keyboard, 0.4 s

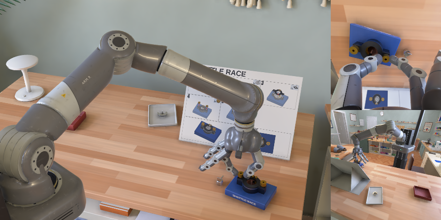R 213 933 1086, 1 100 0, -94 0 35, 15, tips 0 -21 176, 30 120 161, 0 18 177, -30 123 158. Base. Camera 1013, -2 54 84, 100 3 0

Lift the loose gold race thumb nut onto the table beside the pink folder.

> q17 x15 thumb 0 6 -3 index 0 -10 8 middle 0 -9 -3 ring 0 -9 7
